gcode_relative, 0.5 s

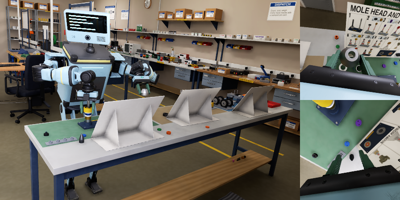R 588 -218 978, 1 0 -100, 58 81 0, 55. L 570 199 1063, 67 -10 -74, -15 -99 0, 57. Base. Camera 1902 -775 1438, -77 59 -25, 59 80 9

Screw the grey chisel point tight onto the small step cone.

T1 G91 G1 X64.6 Y-66.9 Z-57.0 A0.1 B0.0 C-34.2 S54.7
T2 G91 G1 X0.0 Y0.0 Z0.0 A0.0 B0.0 C0.0 S47.4
